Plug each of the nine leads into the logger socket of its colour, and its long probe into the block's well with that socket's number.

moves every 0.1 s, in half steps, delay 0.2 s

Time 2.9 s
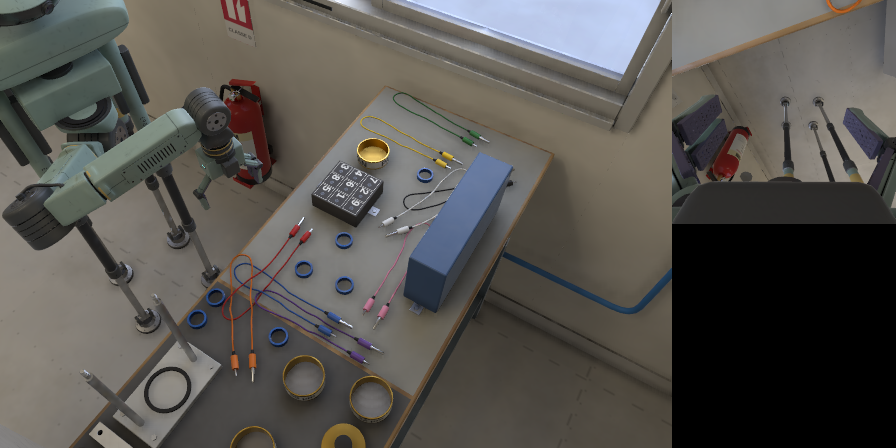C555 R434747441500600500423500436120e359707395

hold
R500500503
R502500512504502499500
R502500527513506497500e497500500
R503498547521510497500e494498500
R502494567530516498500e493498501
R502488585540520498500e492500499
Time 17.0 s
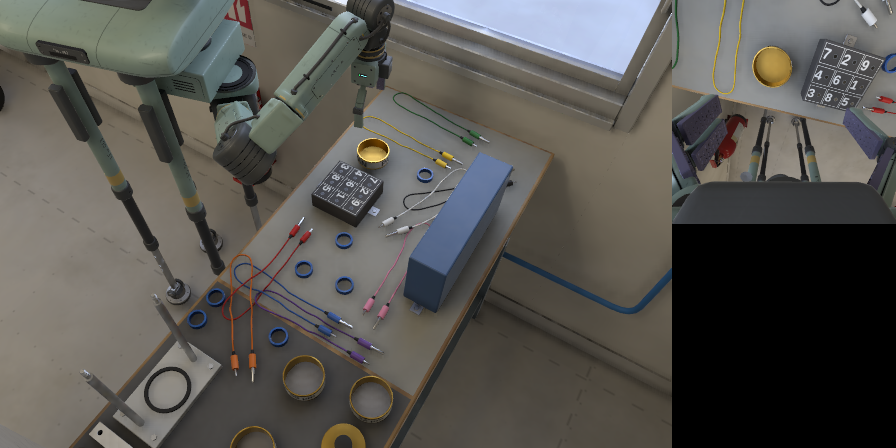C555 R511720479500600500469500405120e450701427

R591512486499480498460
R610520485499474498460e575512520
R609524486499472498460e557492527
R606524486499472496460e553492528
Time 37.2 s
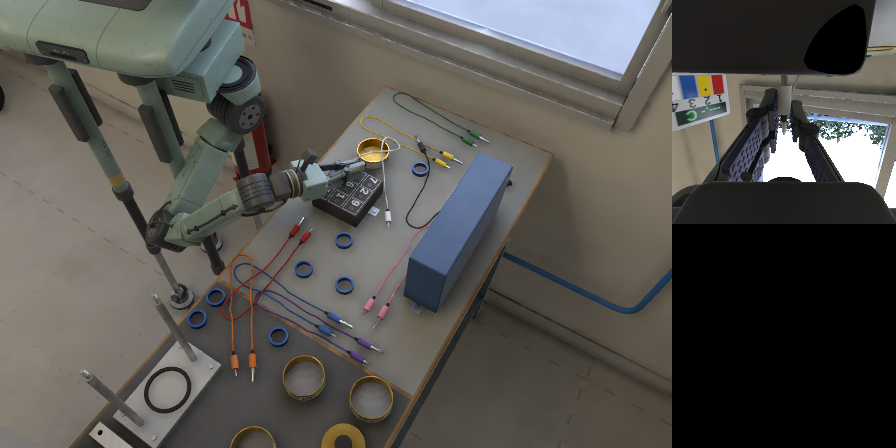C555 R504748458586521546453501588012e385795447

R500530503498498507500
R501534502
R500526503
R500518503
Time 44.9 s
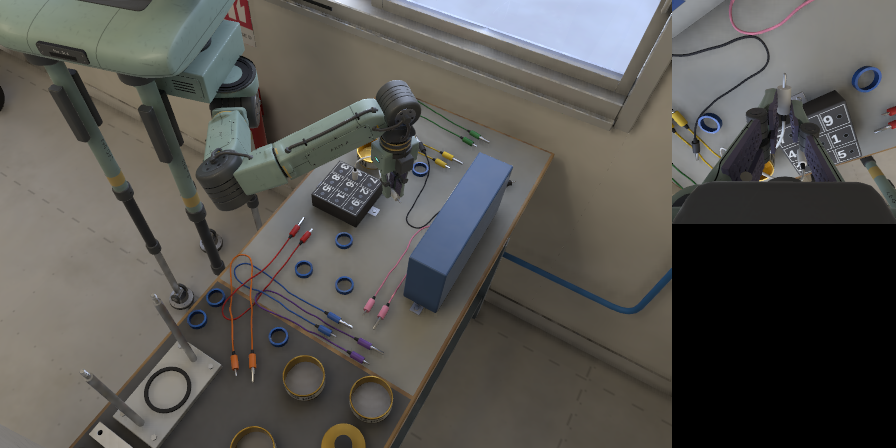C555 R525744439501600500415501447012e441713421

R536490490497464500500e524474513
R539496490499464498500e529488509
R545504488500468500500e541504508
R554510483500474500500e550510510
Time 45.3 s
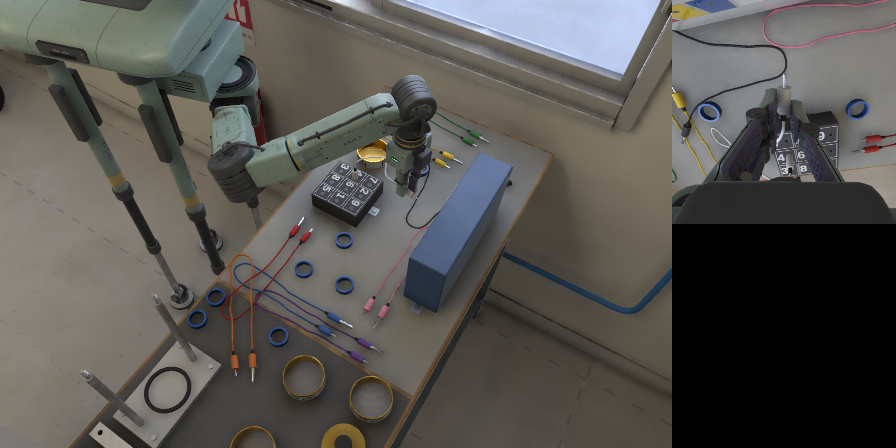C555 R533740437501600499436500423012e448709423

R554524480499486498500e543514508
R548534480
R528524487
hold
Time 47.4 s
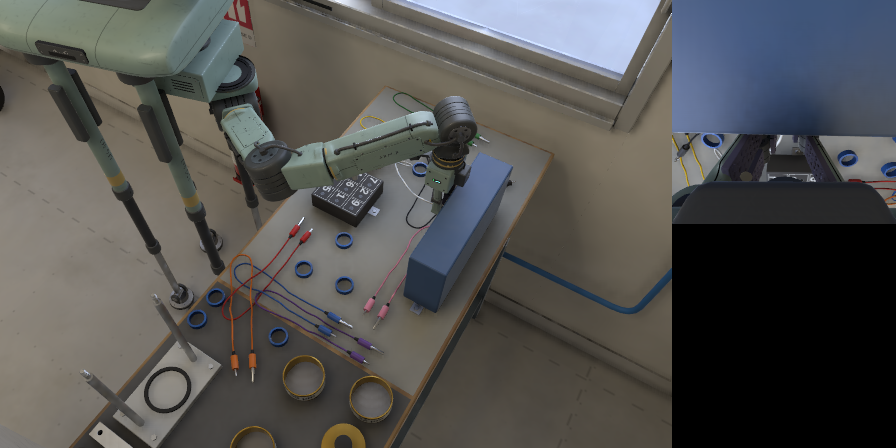C555 R550746429501600499448500415012e464714426

hold
hold
R498502501500500500510
R498502501500500500509
hold
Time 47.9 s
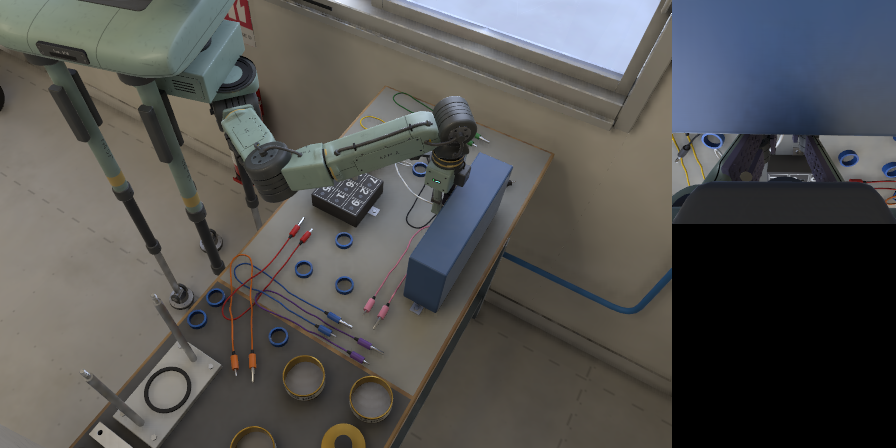C555 R550746429501600499447500415012e463714426

hold
R500486500e501486504
R500462500e505474512
R482446491e491472508
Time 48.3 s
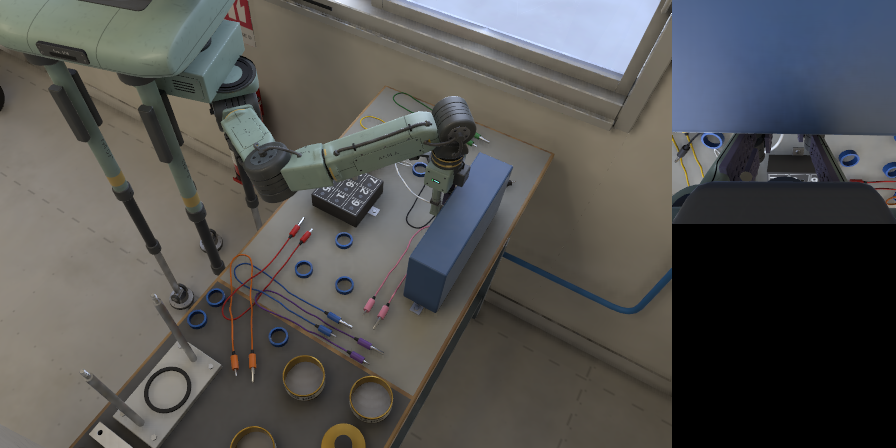C555 R550746429501600499447500415021e463714426

R450442475e463474497
R429456453501500502500e441484487
R421480436e433498480
R425502427e432508479
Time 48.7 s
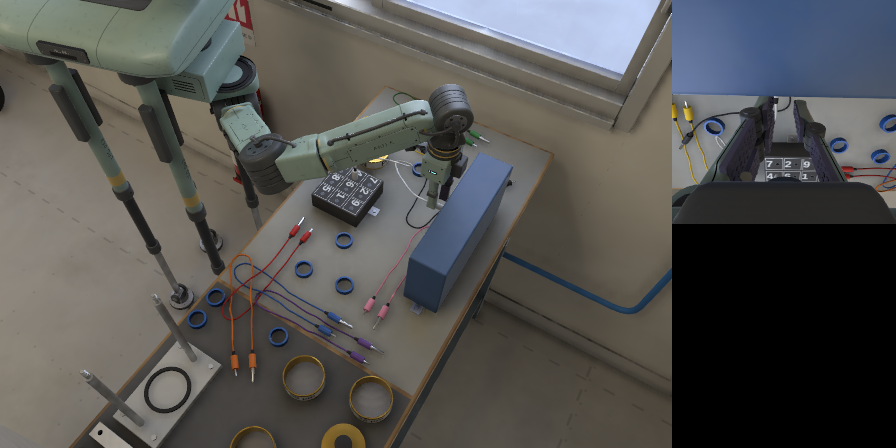C555 R545737427502600499447500415021e460708427

R425512422e431514480
R428512425e439514484
R427514423e440510488
R427516420e435494498
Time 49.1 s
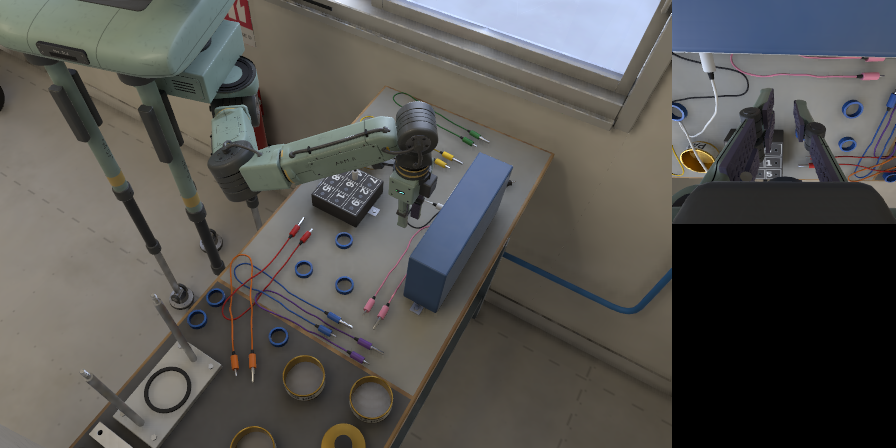C555 R528735412501600500447500415021e445709422

R428514422e443490501
R428512425e453500498
R430512423501498502500e461512497
R427514420e463512497
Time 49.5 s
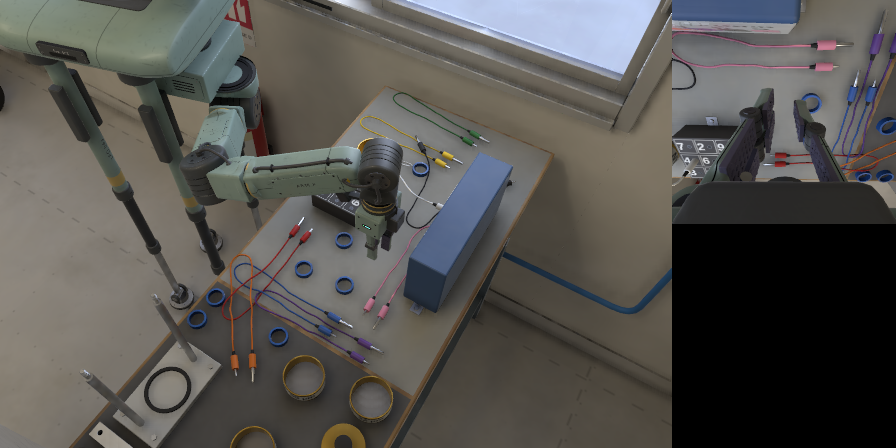C555 R510738393501600500447500415021e429710421

R427514423e469510498
R427520423e469514498
R433530428e473518496
R450546445
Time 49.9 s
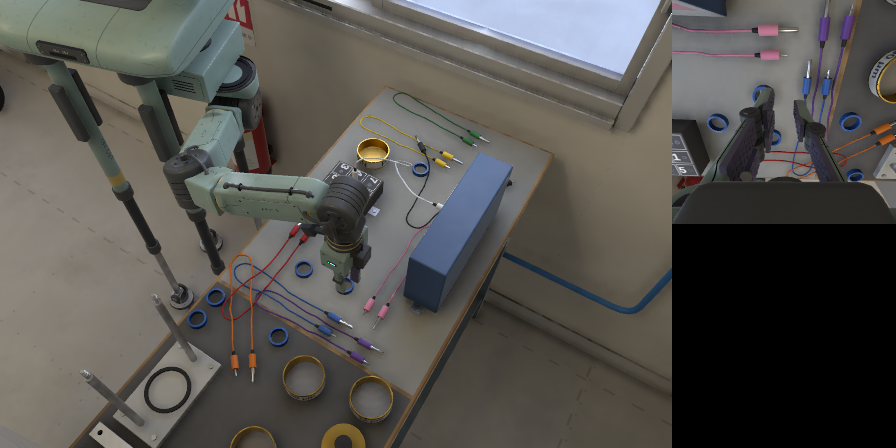C555 R494741376500600501448501414021e422713420

R474564472
R495556494
R501526502
R501504502
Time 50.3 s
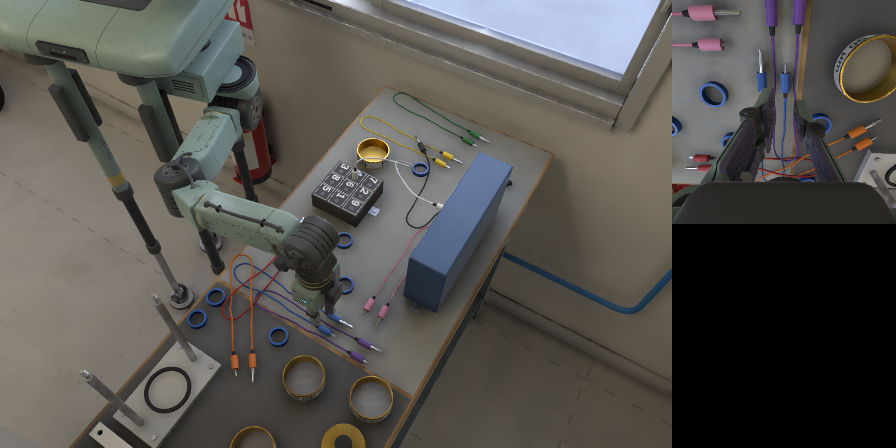C555 R486751366500600501448501414021e418718419

hold
hold
R500520500500502500500
R497538500
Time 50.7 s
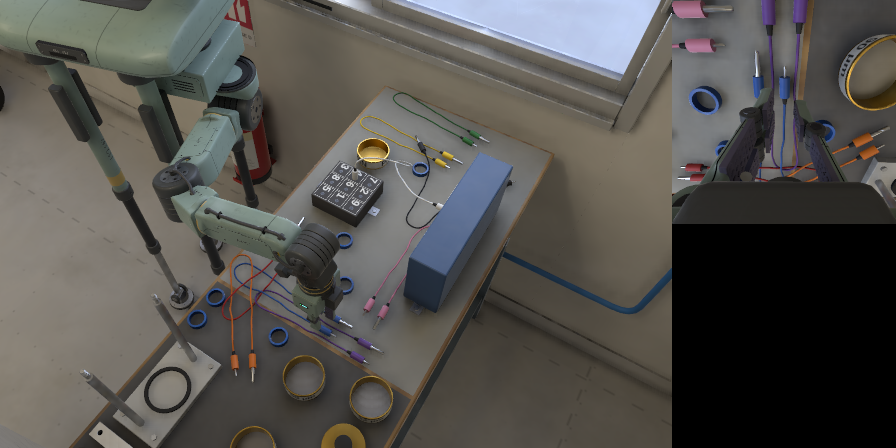C555 R486754366500600500448500414021e417720419

R499546498e486520499
R499540498e493510498
R500526500e496508498
R498512501e496506498
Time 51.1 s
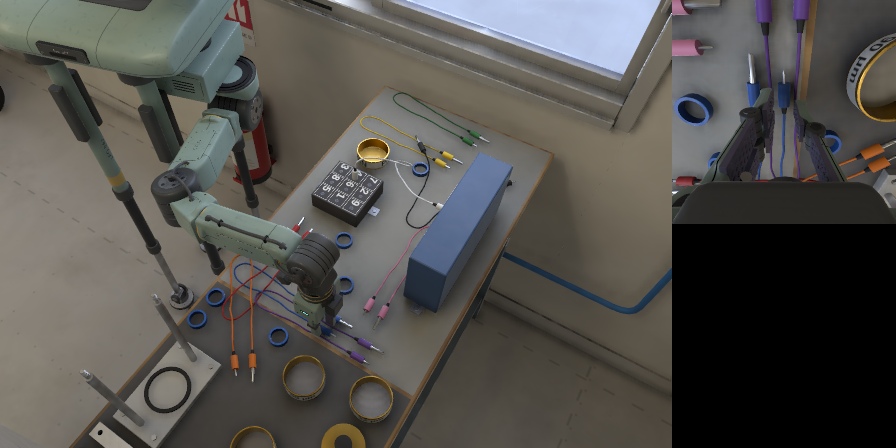C555 R485762366500600500447500415021e415723418

Re499504498
hold
hold
R502500499500500500490
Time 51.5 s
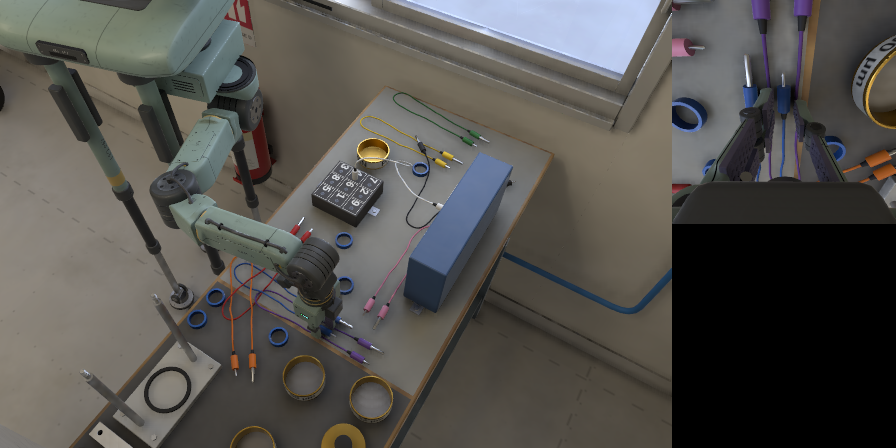C555 R485765366500600500447500415021e414724418

R500500500500500500490
R500500500500500500479
hold
hold
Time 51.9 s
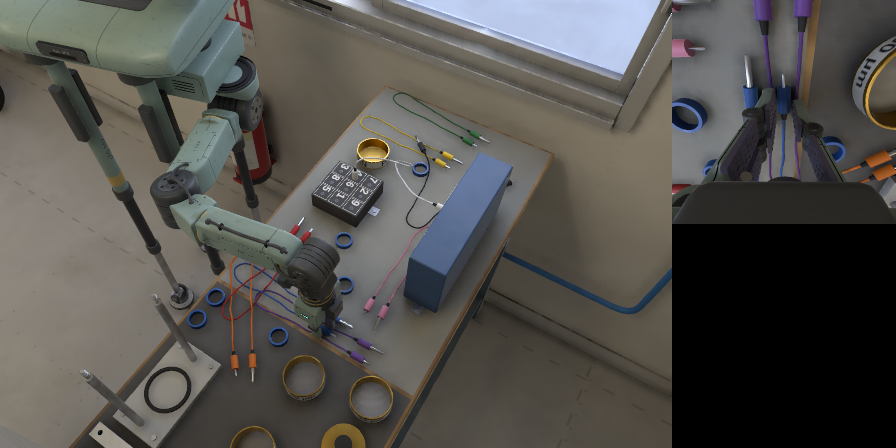C555 R485765366500600500447500415014e414724418

hold
hold
hold
hold
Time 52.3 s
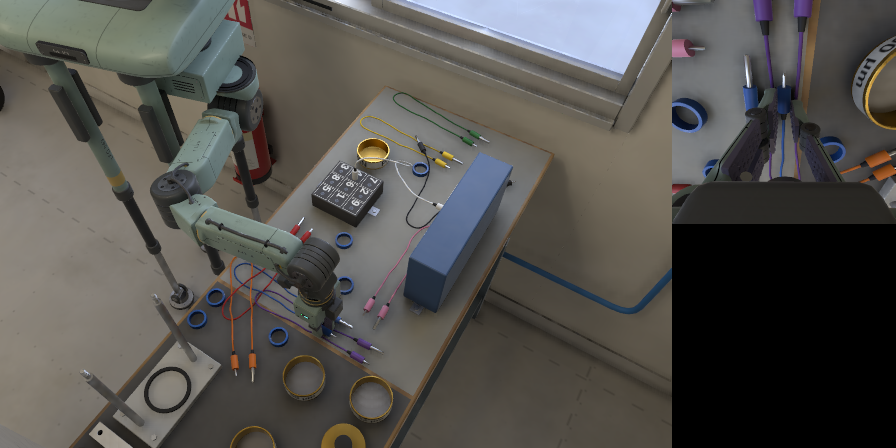C555 R485764366500600500447500415013e414725418

hold
R498466501
R497428503
R494402505e519446510
